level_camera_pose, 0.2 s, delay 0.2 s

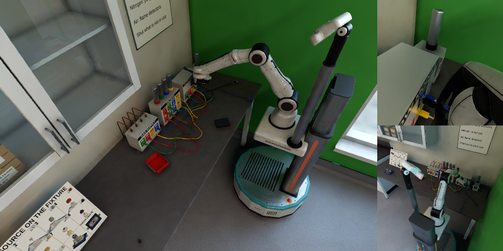R -12 1104 1453, -29 94 17, 51 0 86, 0, tips 24 55 155, 26 76 158, 9 62 105, -14 57 94, -30 55 85. Base. Camera 2049, -5 73 68, 100 7 0
R497776613471594517551500586000t500500500i500500500m500500500r500500500l500500500 B500500500

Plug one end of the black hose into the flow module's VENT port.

R494776615t501504498i501494497m500500498r500500496l500501497
